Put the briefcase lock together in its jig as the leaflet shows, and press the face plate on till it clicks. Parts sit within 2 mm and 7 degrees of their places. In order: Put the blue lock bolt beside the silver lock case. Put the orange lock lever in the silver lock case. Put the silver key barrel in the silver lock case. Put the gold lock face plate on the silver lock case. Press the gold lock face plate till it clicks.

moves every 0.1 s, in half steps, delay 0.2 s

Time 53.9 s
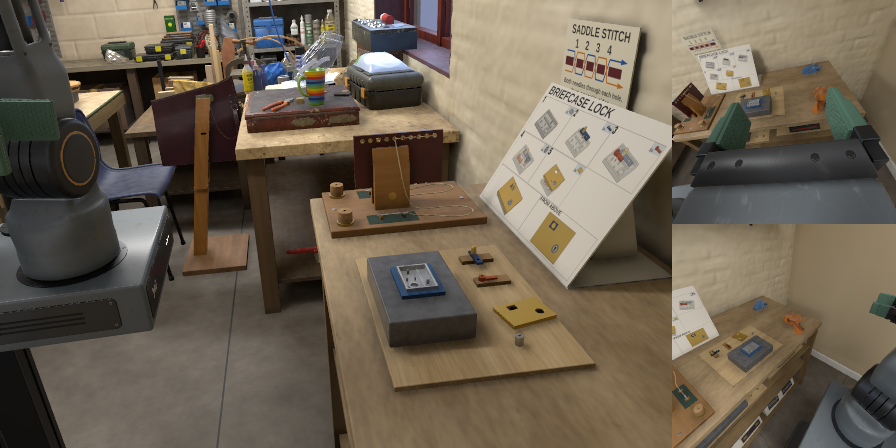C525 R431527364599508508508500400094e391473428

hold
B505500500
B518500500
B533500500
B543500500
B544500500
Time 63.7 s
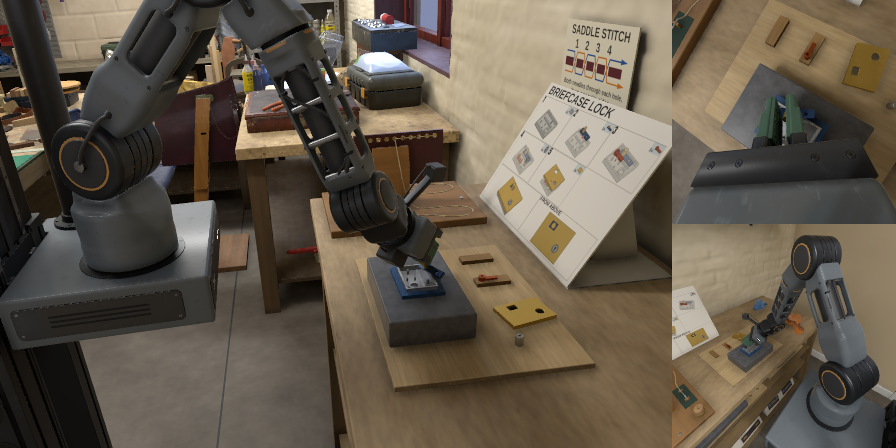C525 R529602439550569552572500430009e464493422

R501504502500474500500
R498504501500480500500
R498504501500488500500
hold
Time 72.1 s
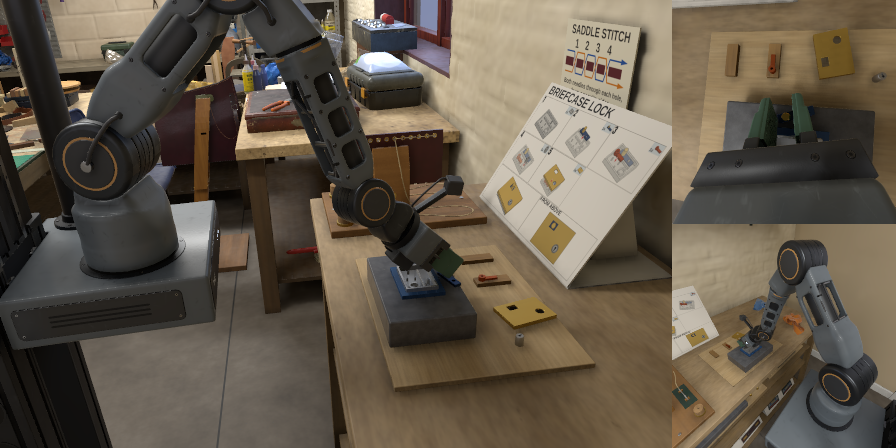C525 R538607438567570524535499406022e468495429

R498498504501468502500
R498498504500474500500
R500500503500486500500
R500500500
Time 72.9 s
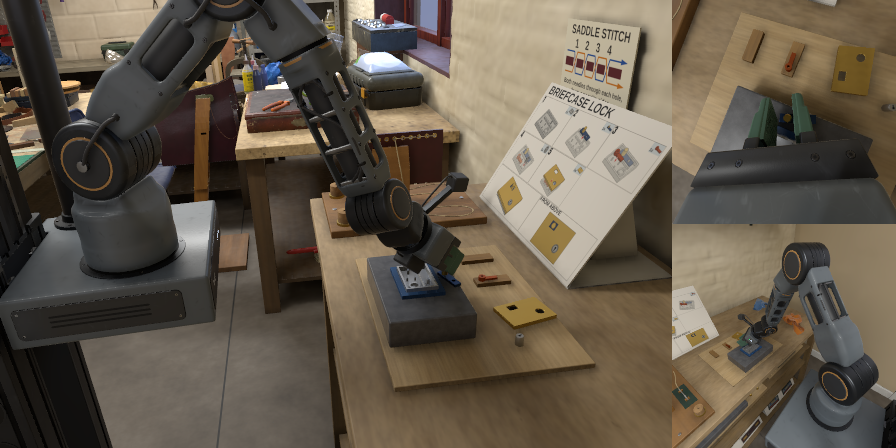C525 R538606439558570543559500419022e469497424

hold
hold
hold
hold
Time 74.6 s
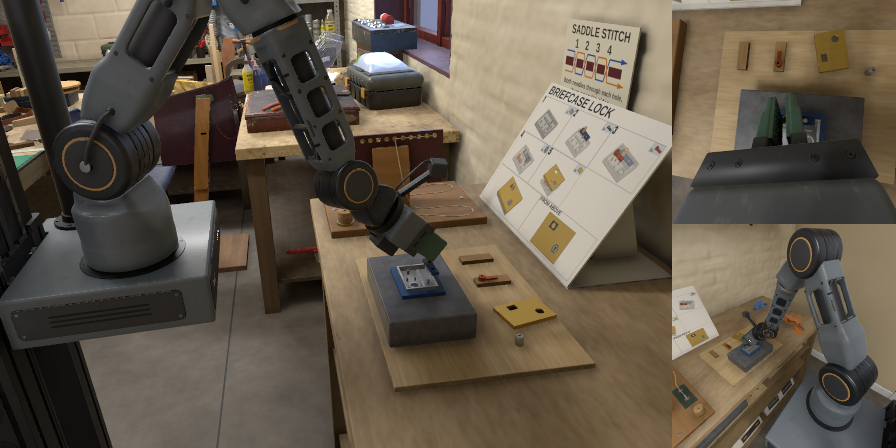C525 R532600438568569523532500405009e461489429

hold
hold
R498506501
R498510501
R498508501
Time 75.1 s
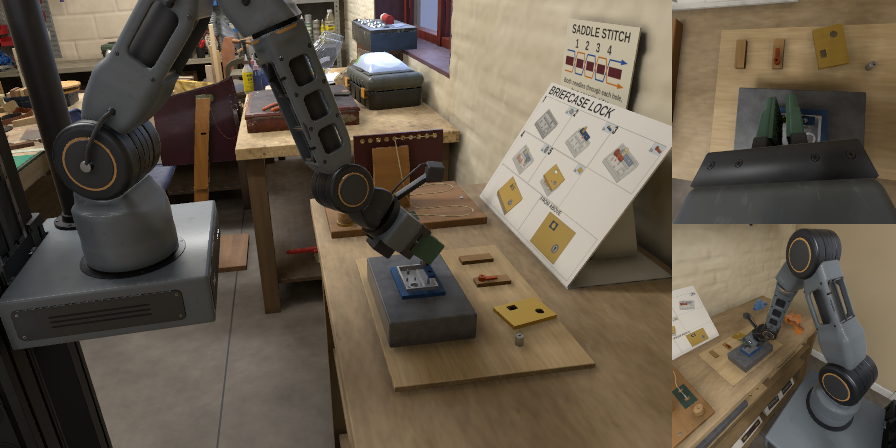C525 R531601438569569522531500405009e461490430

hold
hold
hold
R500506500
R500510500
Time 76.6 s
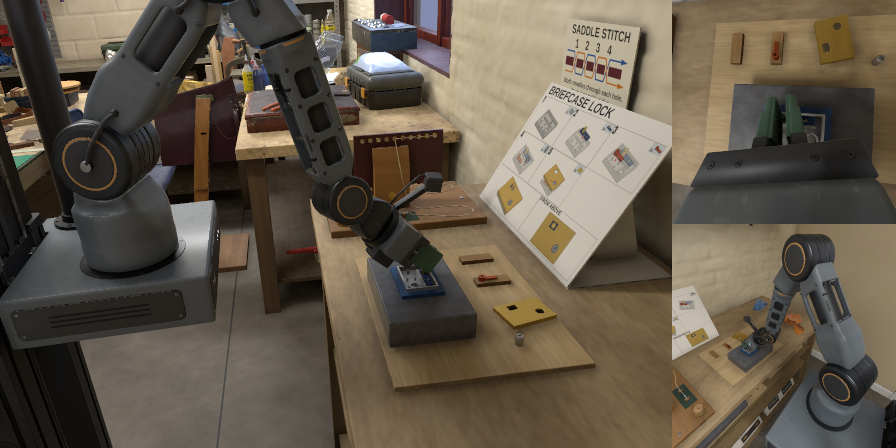C525 R531605438569569522531500405009e465492429

hold
R503490500500498500500
R508470504500494500500
R517466510500484503519
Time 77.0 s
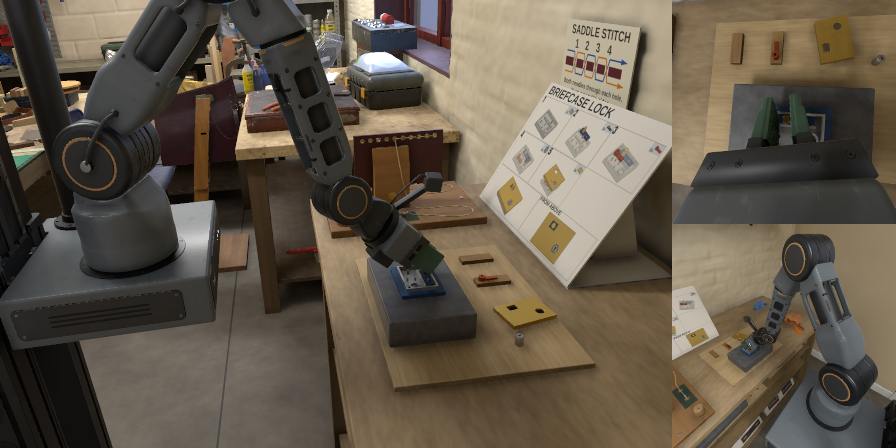C525 R531605438568569523532500405017e464492429

R529478517498472504500
R537492518498466504500
R535500519499464506500
R530500518499464506500
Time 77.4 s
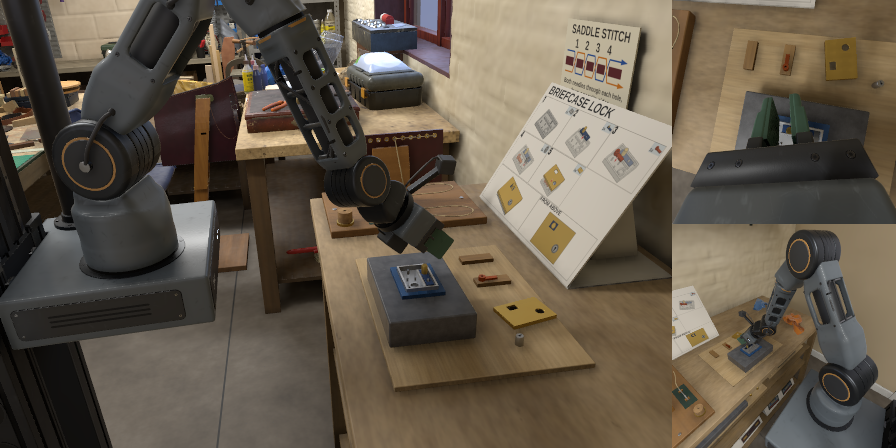C525 R536600441563571532545500411018e462490429

R526502516496464505500
R525504514495464503500
R524506513495464503500
R524506513496464505500
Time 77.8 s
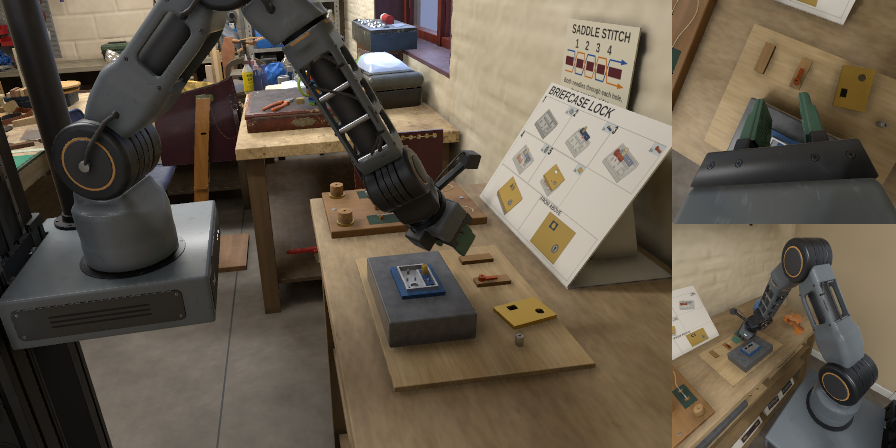C525 R543600444551573545567500426036e467494427

R526508513496464505500
R526510513495464503500
R526514513497464502500
R525518512497466502500
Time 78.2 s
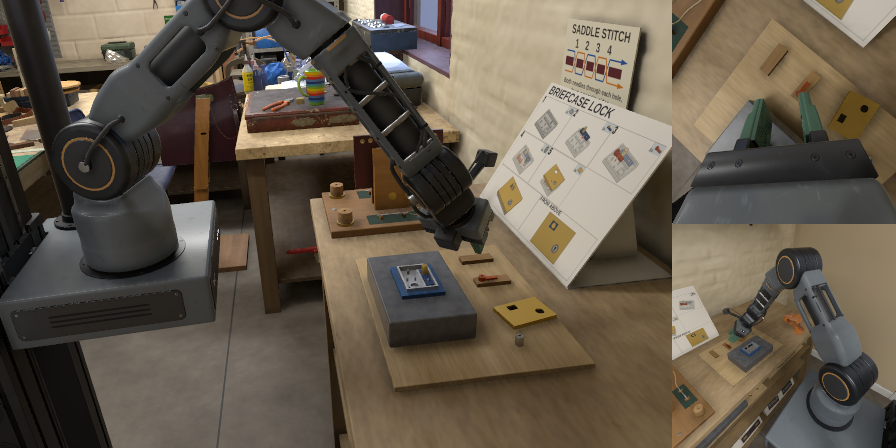C525 R549602447535576555584500446036e473500426

R523524508496470501500
R517528507496476501500
R509530506497482500500
R504522502498488501500
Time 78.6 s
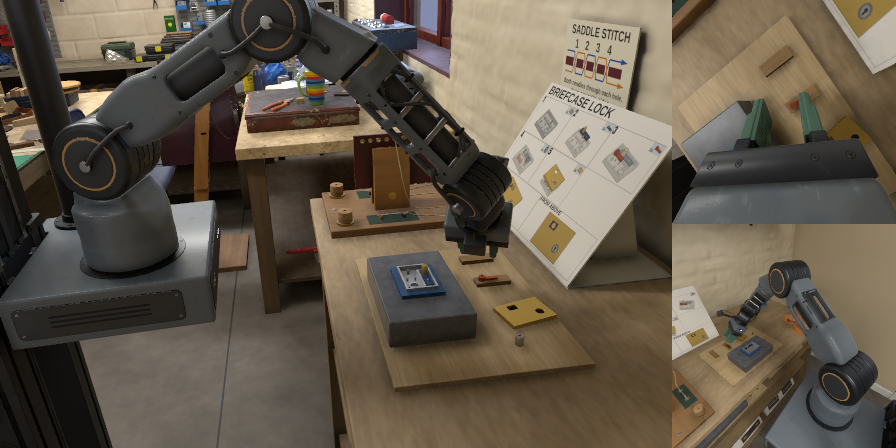C525 R554607450519578559595500470036e481512426

R501510502500496500500
R500502500
hold
hold
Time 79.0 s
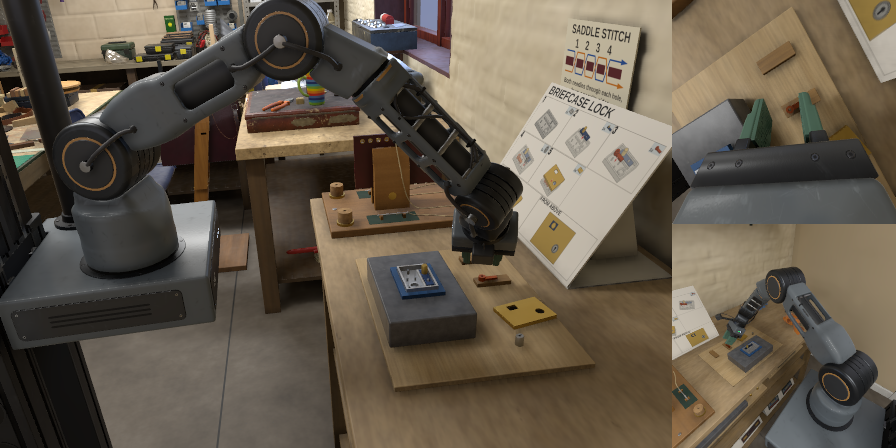C525 R555610450516579560597500475036e483515426

R506510505500504500500
R511520512500506500500
R509528513500506500500
R505528507
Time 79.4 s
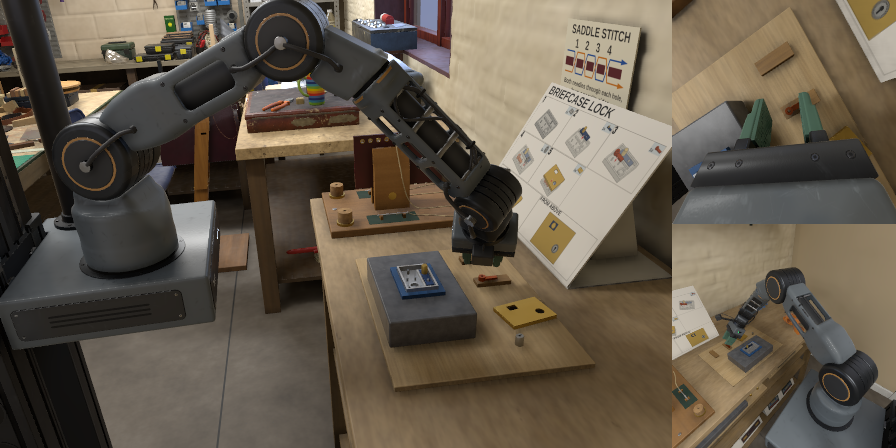C525 R555611451517579559596500473036e483516427

R503522500500502497500
R502516499
hold
R500502500
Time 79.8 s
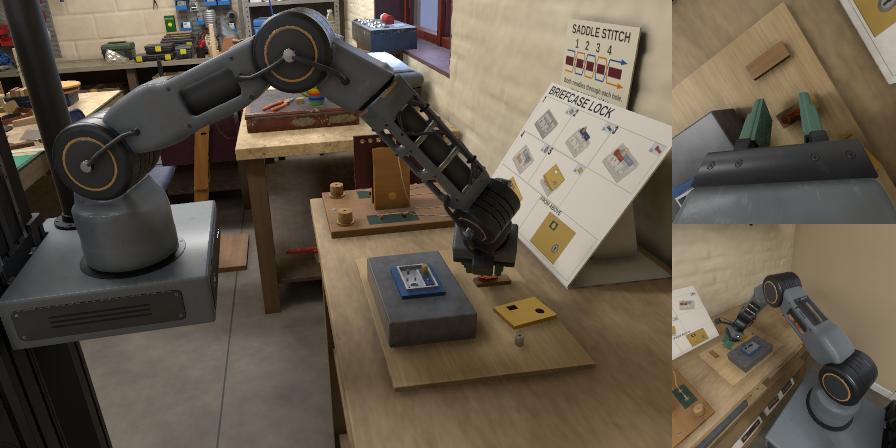C525 R557616452519578559596499471036e485519427

hold
hold
R500500500500500500472
hold
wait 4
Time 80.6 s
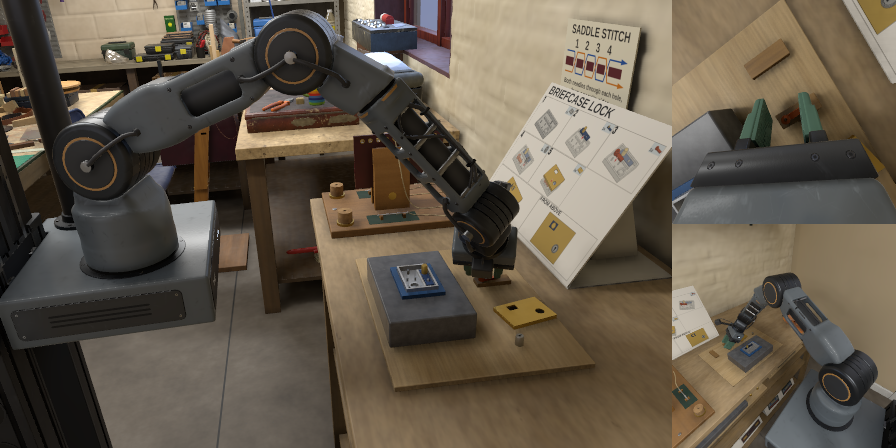C525 R557617452519578559596499470031e485520427

hold
hold
hold
R500500500500500500497
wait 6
R500482500498506501500
R499464498497514502500
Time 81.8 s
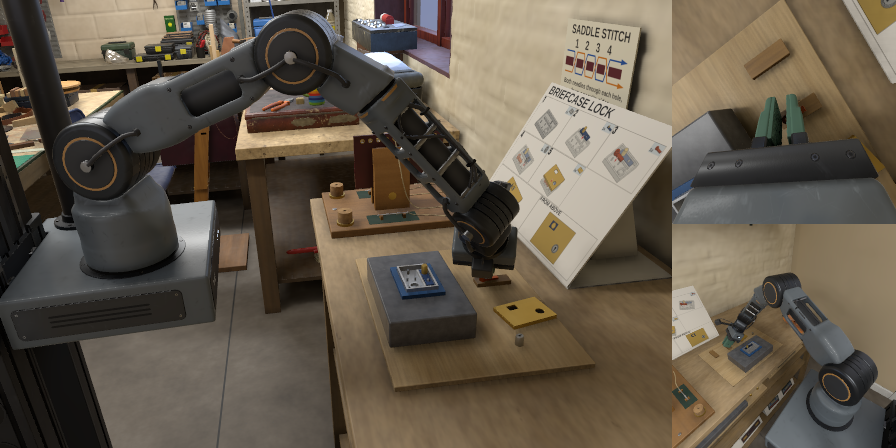C525 R557617452519578559596499470010e485520427

R496456498493524505500
R492462496492532506500
R491468494492536506500
R488474494493536507500
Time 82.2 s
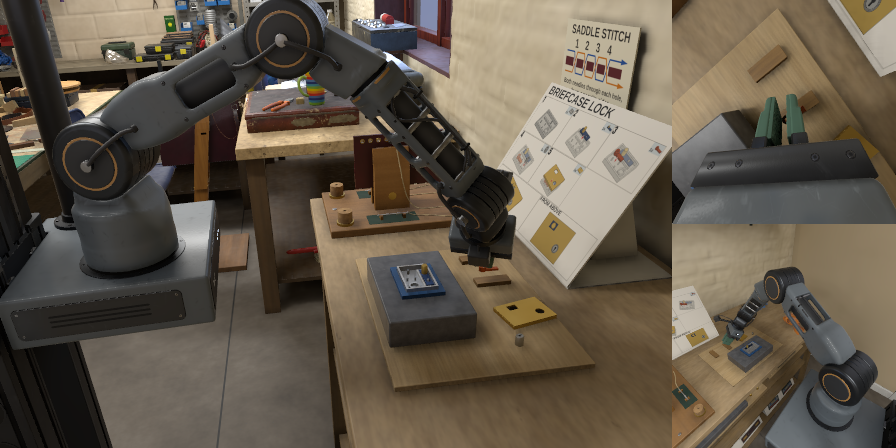C525 R556611452523580555592500461010e482514428

R484480491493536507500
R483482490495538506500
R481486491495538503500
R481488491495536503500
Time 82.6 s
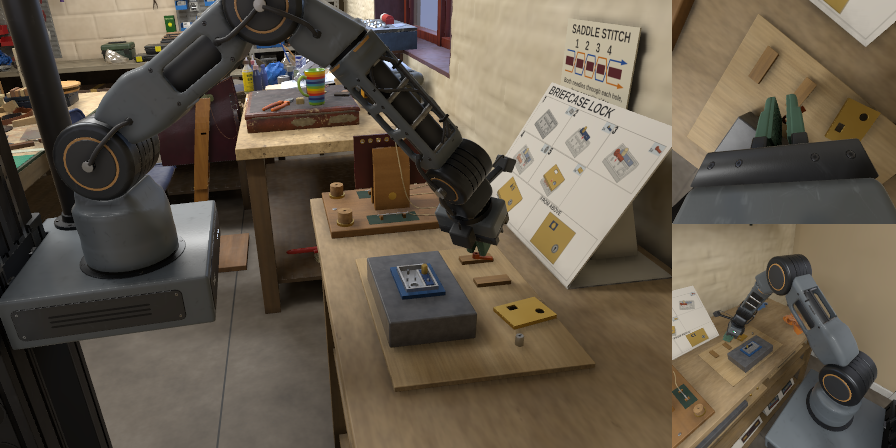C525 R553605450534585541576501435010e475502431

R479490490495536503500
R479492490497536502500
R479496490497538502500
R478498489497538502500
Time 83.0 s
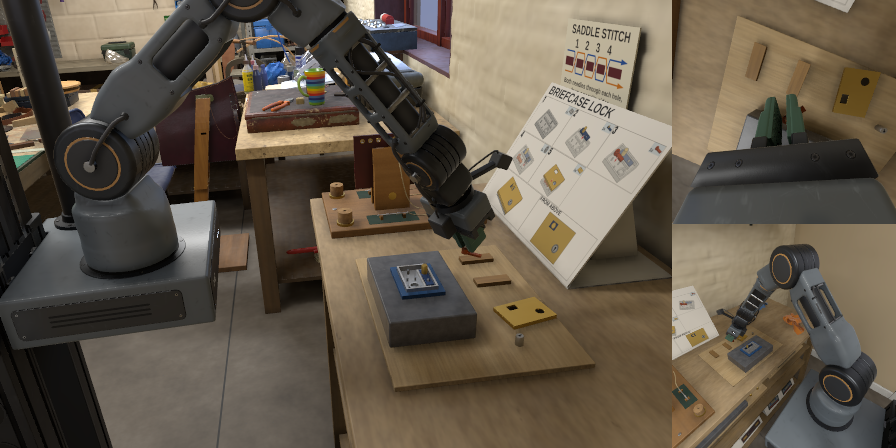C525 R549602448541586529557501418010e470497433

R478498489497538500500
R475498488498536497500
R475500488498536497500
R475500488499538496500
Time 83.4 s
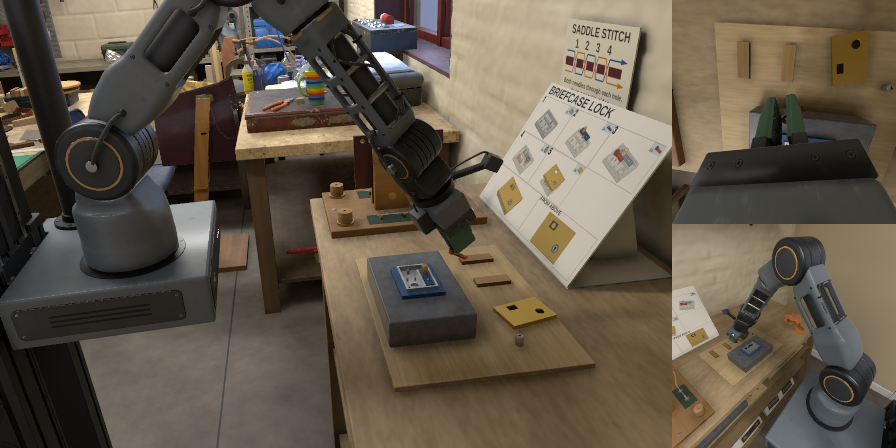C525 R545601446547587515532499405010e466493436

R472502488498538494500
R471502486500536493500
R468502486499536491500
R466502487500536490500
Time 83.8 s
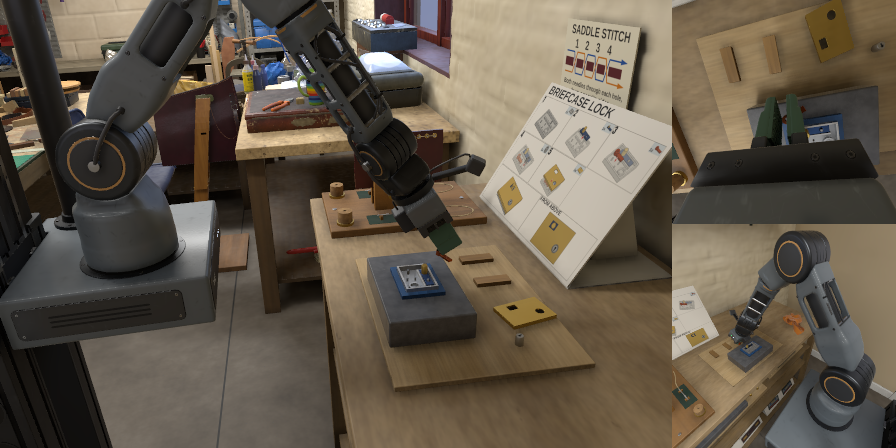C525 R539601443553585500504498400010e462490438

R464502486500534490500
R465504485499530491500
R468508486500524493500
R474512491499516496500
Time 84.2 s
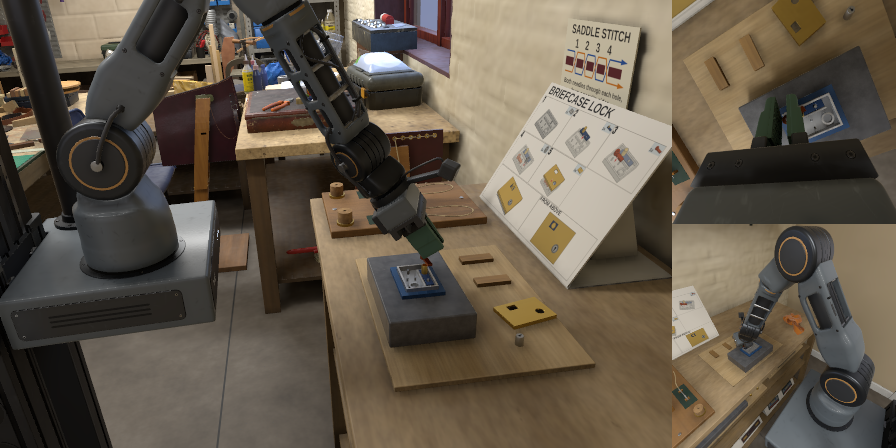C525 R531601440557580484475499403010e459488441

R484508494
R496504498500502500500
hold
R500500500
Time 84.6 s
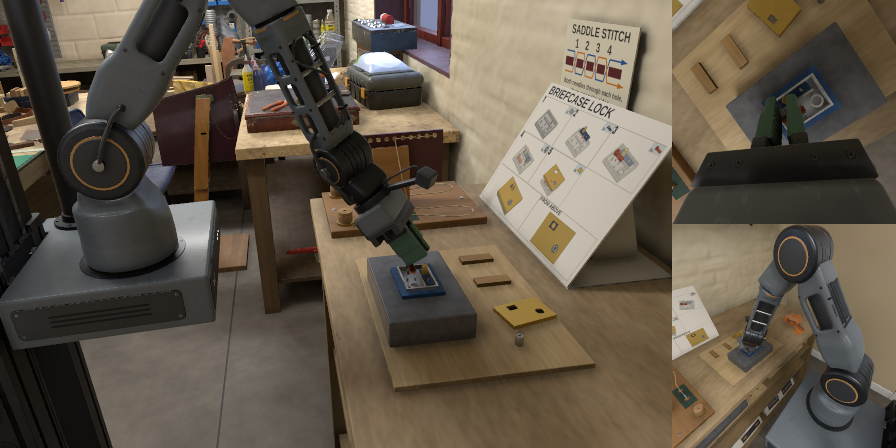C525 R526603438558578478466499406010e459488442

hold
hold
hold
R499502498500498500500
R497506495500496500500
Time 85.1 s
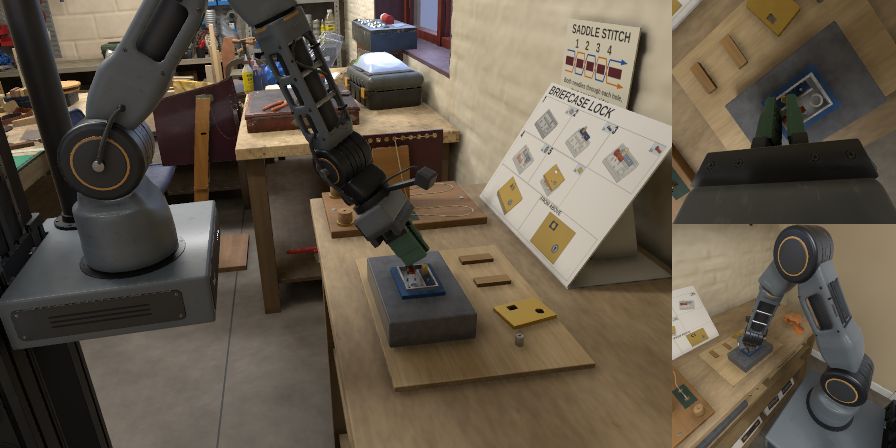C525 R526603438558579478466499406010e459488442

hold
R499502498500498500500
hold
hold
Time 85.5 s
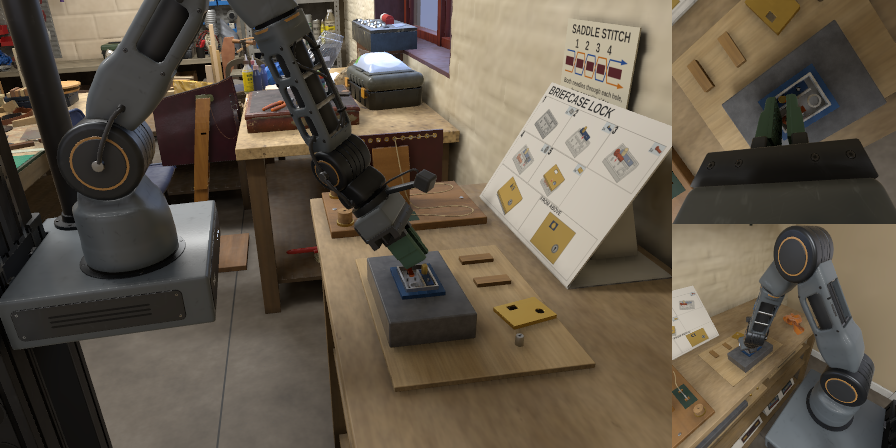C525 R526604437559579480468500405010e459488441

R502506499
R502510499
R500508500
hold
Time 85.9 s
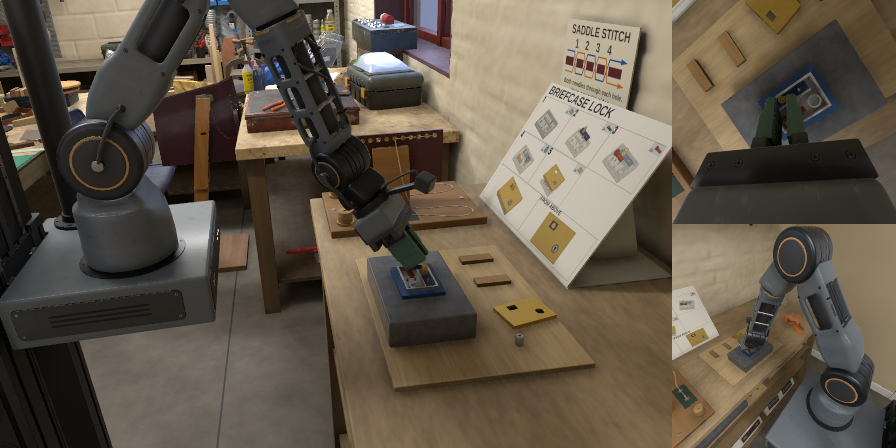C525 R526604437559578480468500405010e460488441

hold
hold
R500500500500500500506
hold
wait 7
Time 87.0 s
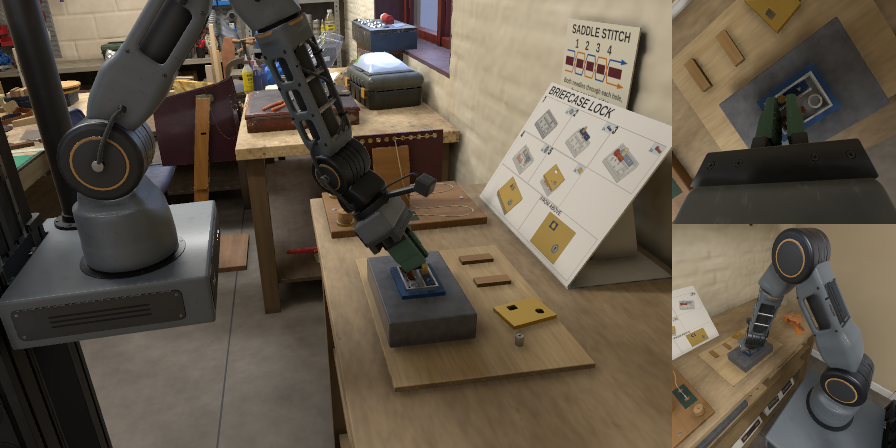C525 R526605437559578480468500405010e461489441

hold
R505488497500502500500
R511470492500508500500
R522466480500516497520
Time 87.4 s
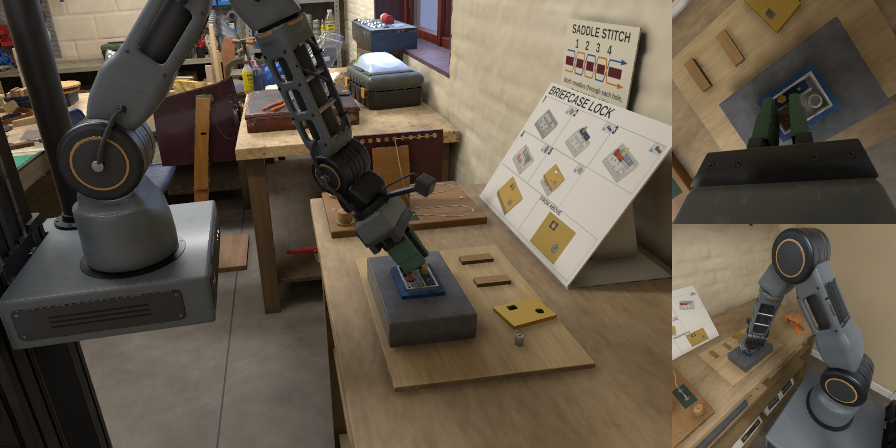C525 R526605437559579480468500405016e461489441

R536476468499526496500
R544490462498534497500
R541496464498538497500
R535498466498536497500
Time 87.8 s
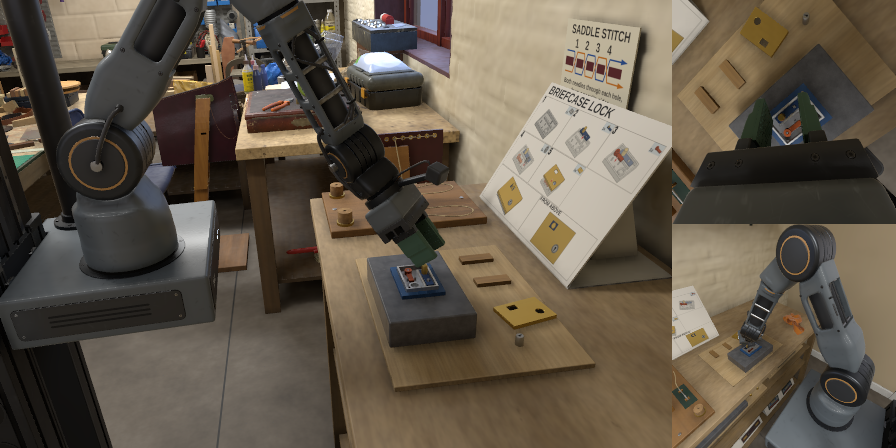C525 R532599432556577471454500411036e459488440

R533498467498536497500
R530500469498536497500
R529502472498536497500
R529502472496536498500
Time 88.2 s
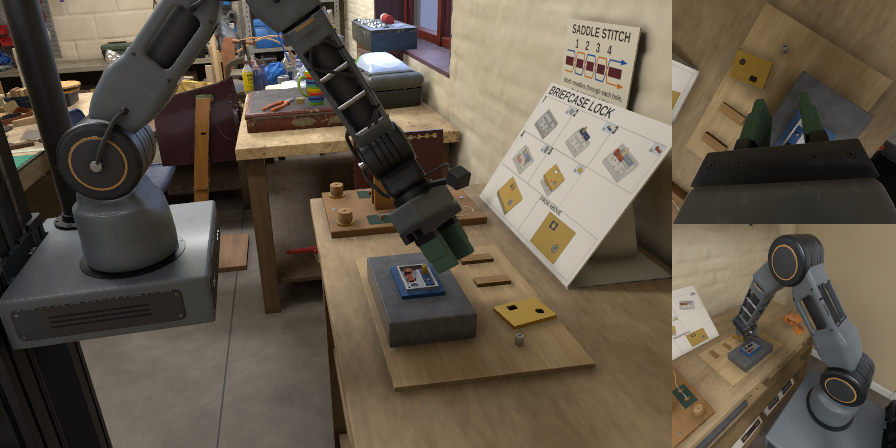C525 R539599425547576455432500427036e465492440

R528502471496536498500
R527502472496536498500
R527502472496536498500
R529504472496536498500
